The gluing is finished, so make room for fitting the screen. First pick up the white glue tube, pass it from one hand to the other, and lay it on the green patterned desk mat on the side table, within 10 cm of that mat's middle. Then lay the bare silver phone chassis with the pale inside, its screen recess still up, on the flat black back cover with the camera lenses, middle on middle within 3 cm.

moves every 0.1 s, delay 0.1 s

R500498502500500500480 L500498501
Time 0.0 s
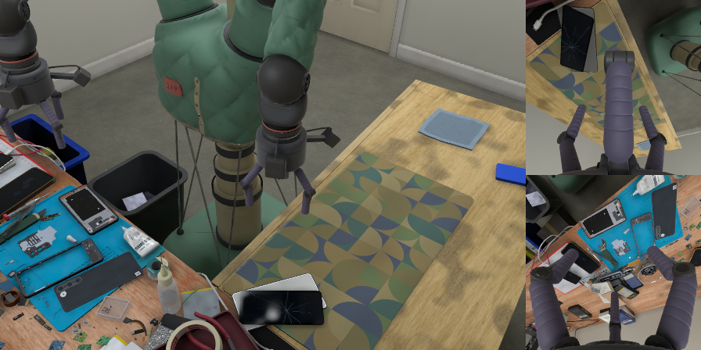C540 R400642441500600500575500434102e408543520 L511658414500600500425500566102e530530468

R503502500500501500500
R508507498500504500500
R517517494500508500500
R527527489500512500500
R535535485499515500500
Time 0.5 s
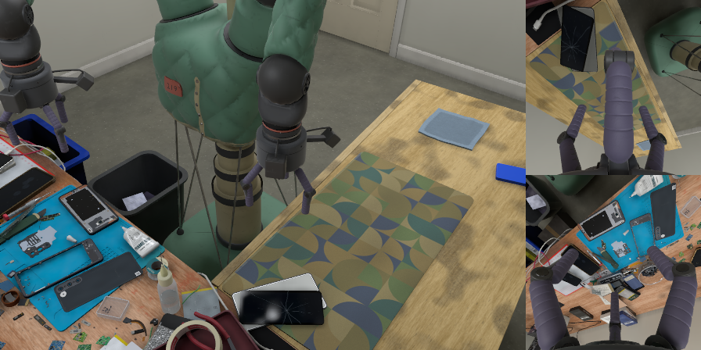C540 R402644440500600500572500431102e409545519 L511658414500600500425500566102e530530468

R540541482499518500500
R542543482499519500500
R543544482499520500500 L500498502
R543545482499520500500
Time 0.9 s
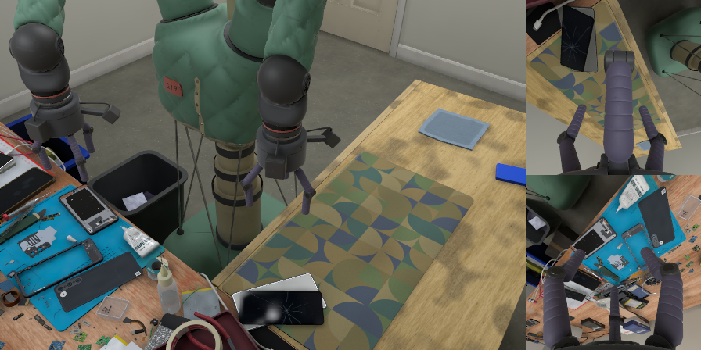C540 R414657434500600500558500419081e415553511 L511658414500600500425500566102e530530468

R543545482499519500500
R540547483500519500500
R537547484499518500500
R530542487499516500500
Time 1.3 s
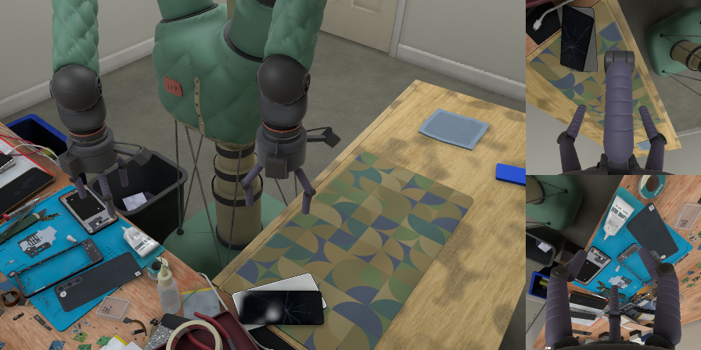C540 R428672428500600501539501408082e423565503 L511658414500600500425500566102e530530468

R523532491499513500500
R515519495
R507509498
R503503500499502500500
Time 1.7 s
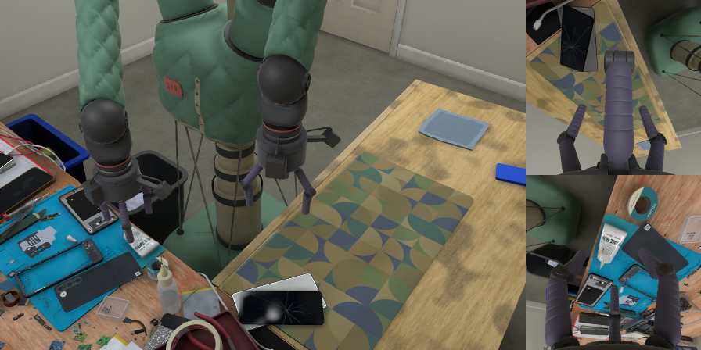C540 R437684424500600501524501403082e429576498 L511658414500600500425500566102e530530468

hold
hold
hold
R500503502
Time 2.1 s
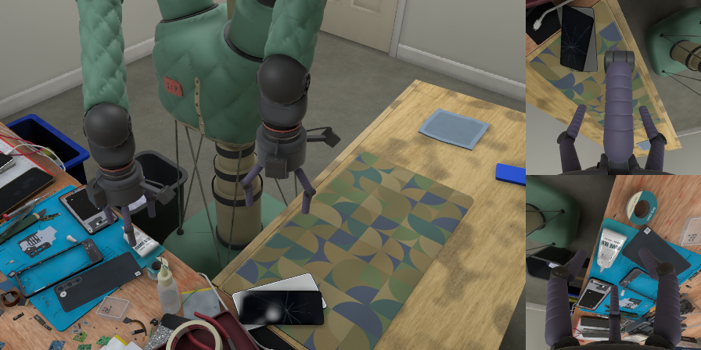C540 R437686424500600500523500403082e430577498 L511658414500600500425500566102e530530468

R500509502
R500519502500499499500
R500526501
R500528501
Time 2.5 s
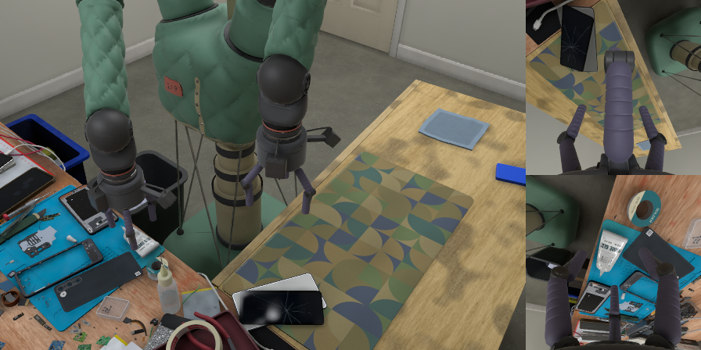C540 R437689424500600500523500403082e430579497 L511658414500600500425500566102e530530468

R500526501
R500518501
R500511501
R500505501
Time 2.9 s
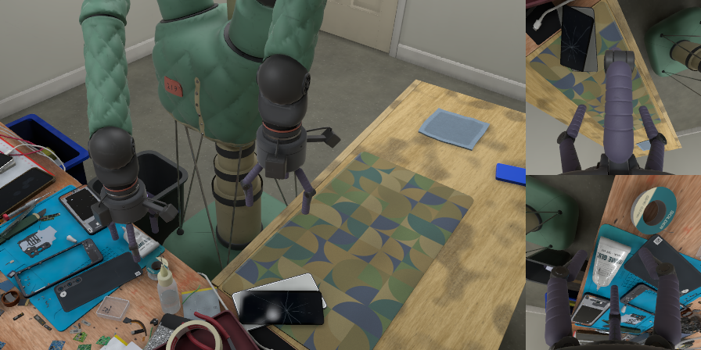C540 R437698423500600500523500403082e430587496 L511658414500600500425500566102e530530468

hold
hold
R500498502500500500471
hold
hold
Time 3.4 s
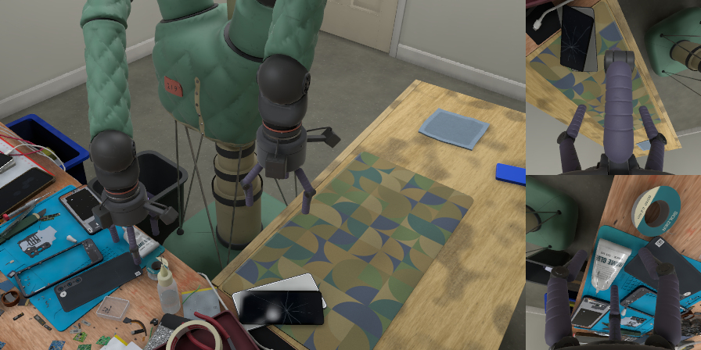C540 R437699423500600500524500403082e430588496 L511658414500600500425500566102e530530468

hold
hold
hold
hold
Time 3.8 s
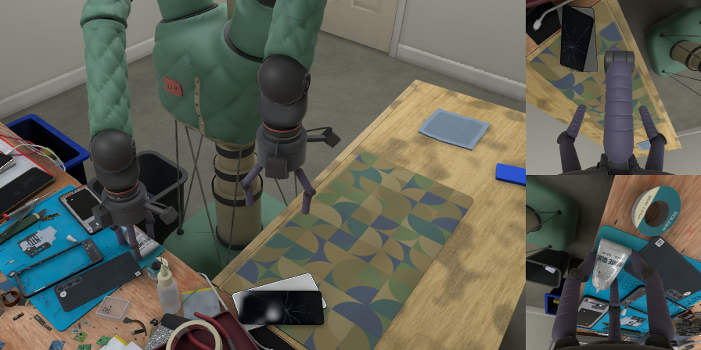C540 R437699423500600500524500403055e430588496 L511658414500600500425500566102e530530468

R500494501
R500489501
R500479501
R500473502
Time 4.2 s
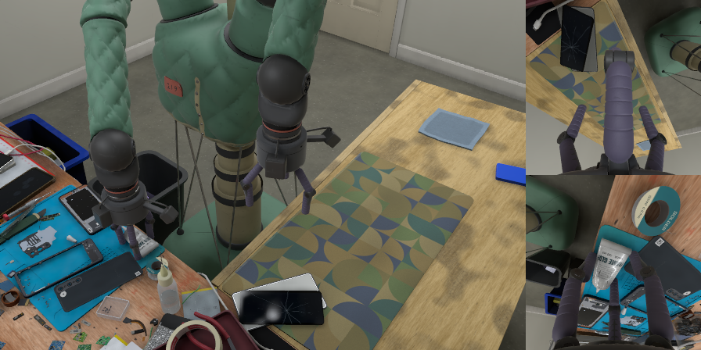C540 R437698423500600500524500403054e430587496 L511658414500600500425500566102e530530468

R500473502
R500478502
R500486502
hold
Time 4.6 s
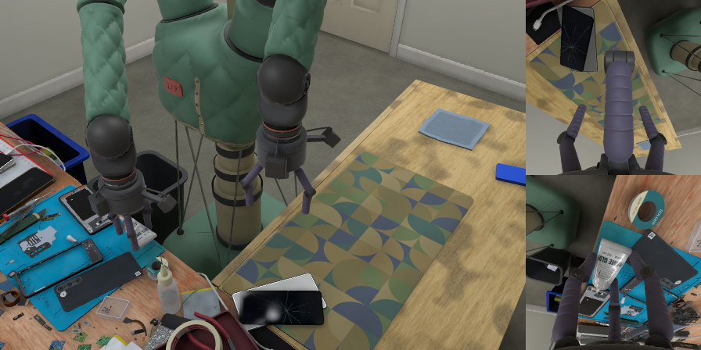C540 R437690423500600500524500403054e430581497 L511658414500600500425500566102e530530468

hold
R499497501
hold
hold
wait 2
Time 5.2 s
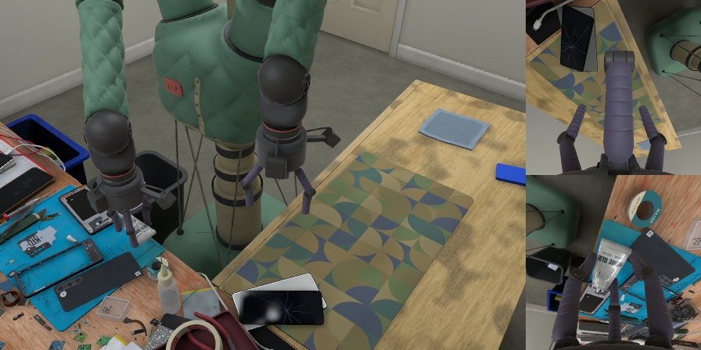C540 R437689423500600500524500403054e430580497 L511658414500600500425500566102e530530468

R500497502
R500496503
hold
R500497502
hold
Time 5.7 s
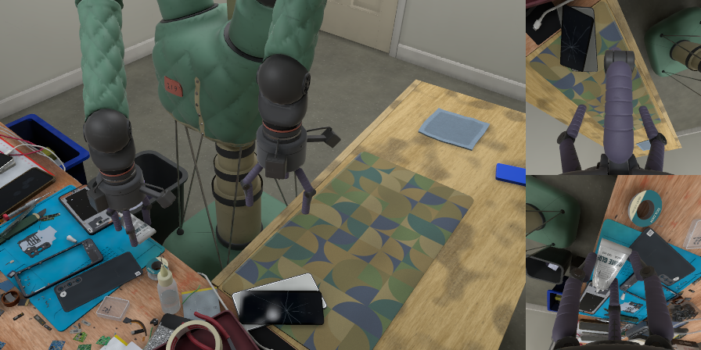C540 R437688424500600500524500403054e429580497 L511658414500600500425500566102e530530468

hold
R499496502500502497500
R498492503501504494500
R496487504502507489500
R496483506503510485500 L499498502500500500480
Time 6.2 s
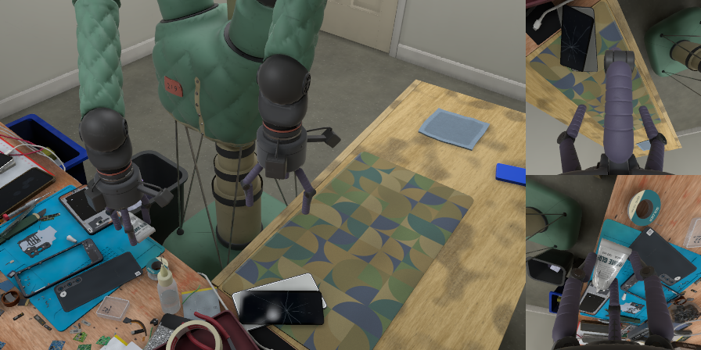C540 R437687424504600501521500402054e428579498 L511658414500600500425500566102e530530468

R495480507504512481500 L495497503501499503500
R495478507504513479500 L490496504502499506500
R495477506504513479500 L481493506505497511500
R495477506504514479500 L473491507507497516500
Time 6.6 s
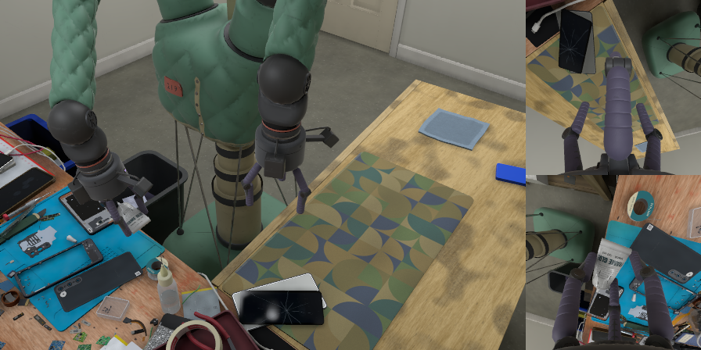C540 R435682426524597503508501400054e421577499 L509658414496600502425496566084e530530468

R495477506504514479500 L467489508508496520500
R494477506504514479500 L464488509509495522500
R494476506504513478500 L463488510509495522500
R494477507504513478500 L462487510509495523500
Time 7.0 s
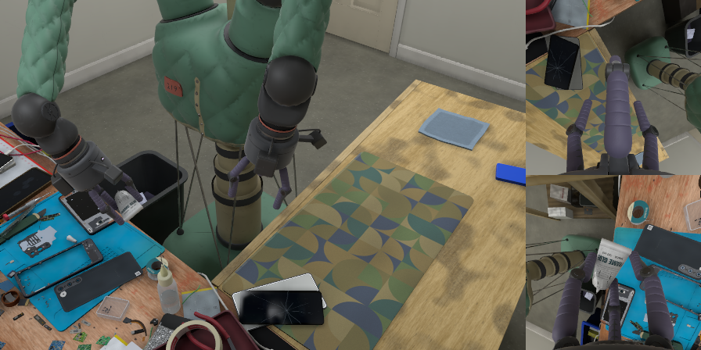C540 R434675427546589501493505400054e413576502 L499655417476596510425475561082e530530467

R494477506504514478500 L462487510509495523500
R494476506504514479500 L462487509509495523500
R494476506504514479500 L463487510509495523500
R494476506504513479500 L463486510510495523500
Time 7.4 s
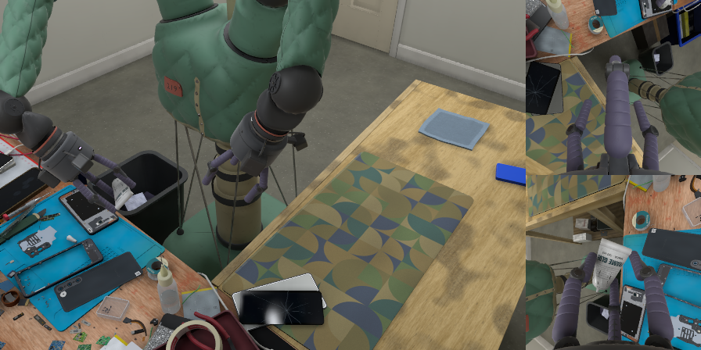C540 R432668429566575496480513403054e405577505 L487651420452586518431451553082e531532466

R494476506504513479500 L463486510510495523500
R494476506504514478500 L463486509510495523500
R493476505504514478500 L463486509509495523500
R493476505503514479500 L464486509509494523500
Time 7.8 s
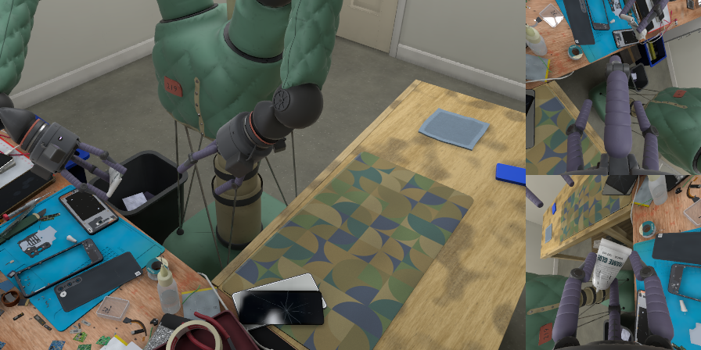C540 R430661430580558488470523408054e398577509 L475648422432569523443430543082e531536462

R492476505503513479500 L464486509509494523500
R493476506504513479500 L464486509509495523500
R492476506504513479500 L464485509509495523500
R492476506504514478500 L464485509509495523500
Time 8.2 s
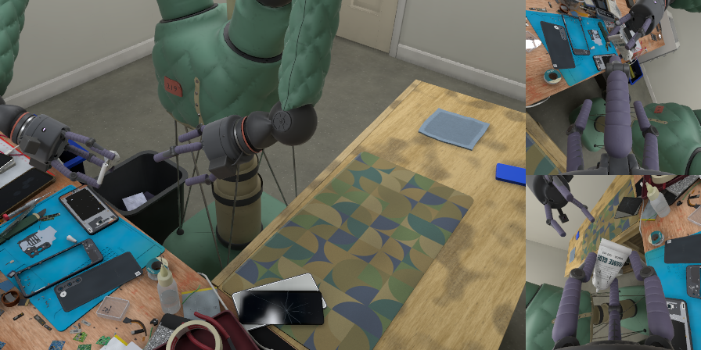C540 R428654431589539477463535414054e391577513 L463644425416547525461414532082e530541458

R492475505504514478500 L465485509509495522500
R492475505504514479500 L465485509509495522500
R492476505504513479500 L466486508509495522500
R491477505503513480500 L468487508509495521500
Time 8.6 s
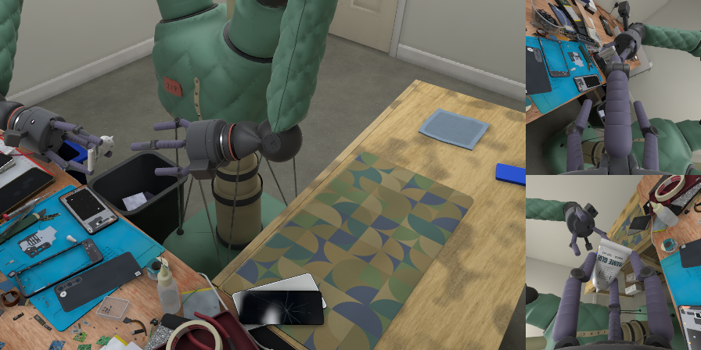C540 R425646433592519464460548422054e386576517 L452639427406523524482404521082e528548453

R493481504503511483500 L474489506508495518500
R495485504502508487500 L480491505506496514500
hold
L495496502
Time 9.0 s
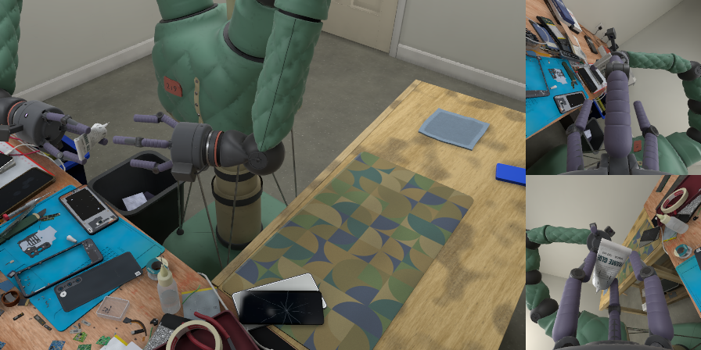C540 R423641433589504454460557428054e383575520 L443636429402502520500401512082e524555448

hold
hold
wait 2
L500497503
L499496504
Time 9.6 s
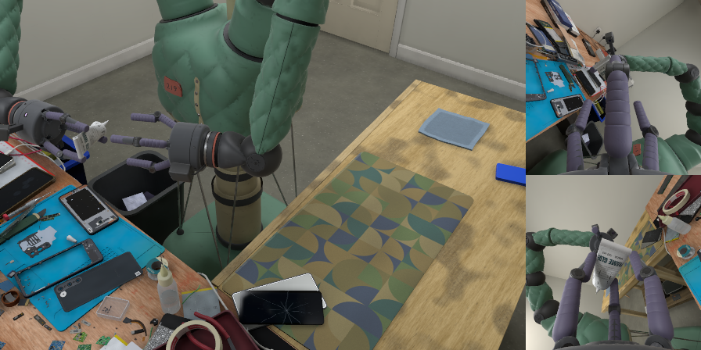C540 R423640434588502453461558429054e383575521 L443636429402500520502401511082e523556448

hold
hold
hold
hold
L493499503
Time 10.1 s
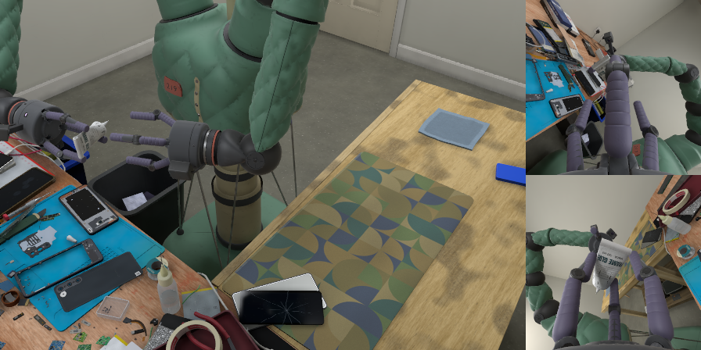C540 R423640434588502453461558429054e383575521 L442635430402500519502401511082e523556448

L485499504
L472500506500501501500
R500498502 L463501507
L461501508
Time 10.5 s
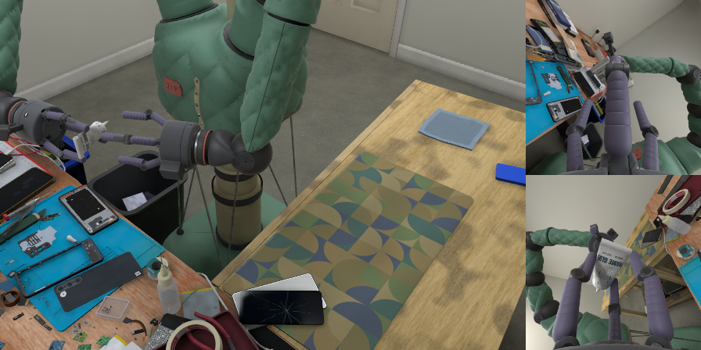C540 R423640434588502453461558429054e383575521 L437636431402500520502401511082e521556448

L464500508
L473499507
L482498505
L491498503
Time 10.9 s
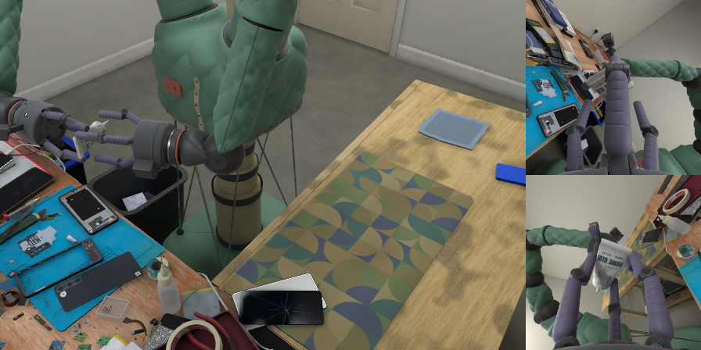C540 R423640434588502453461558429054e383575521 L426636433402499521503401511082e513558447

L496498502
hold
L500498502500500500471
hold
hold
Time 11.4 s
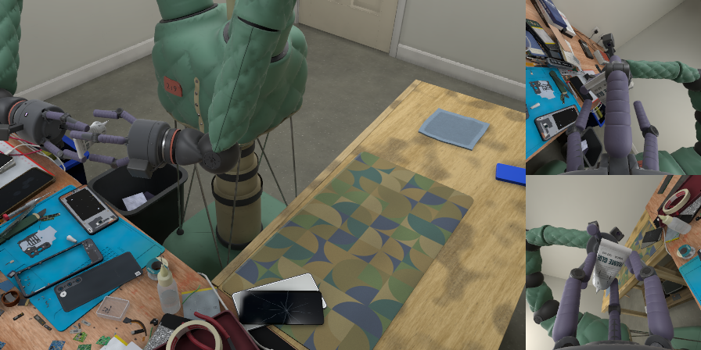C540 R423640434588502453461558429054e383575521 L424636433402499520503401511082e512558446

hold
hold
hold
hold
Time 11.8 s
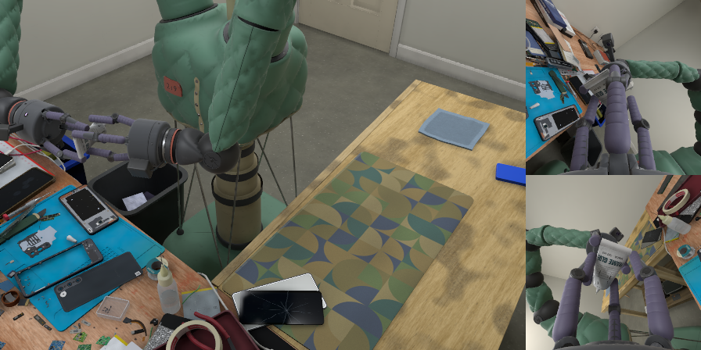C540 R423640434588502453461558429054e383575521 L424636433402499521503401510055e512558447

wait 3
R500498502500500499522
hold
hold
R500498501
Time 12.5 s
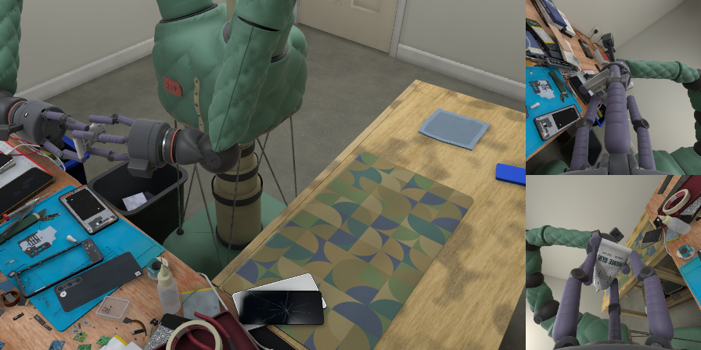C540 R423640434588502453461558429057e383575521 L424636433402499520503401510054e512557447

hold
hold
R496498504 L504499501
R489498508500500501500 L513499499499500499500
